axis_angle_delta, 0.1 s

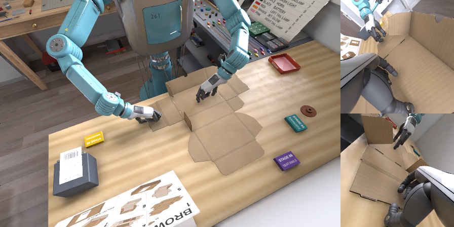R 545 -240 739, 6 16 -99, 33 93 17, 17, tips 17 25 106, 17 70 107, 6 44 74. L 538 51 756, 1 0 -100, -9 100 -1, 46, tips 15 -5 123, 15 -89 125, 6 -44 74. Base. Camera 927 -276 1369, -51 18 -84, 39 92 -4

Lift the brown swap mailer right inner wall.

right position: 0.1 0.5 -0.2; rotation: 0.16 0.88 0.46 0.2; gripper: 1.7; thumb: 0.0 0.0 0.0; index: 0.0 0.0 0.0; middle: 0.0 0.0 0.1
left position: -0.2 0.2 -1.5; rotation: 0.21 0.97 -0.12 0.6; gripper: 3.2; thumb: 0.0 -1.2 0.0; index: 0.1 0.5 0.0; middle: 0.0 0.0 0.0
base: 0.0 0.0 0.0
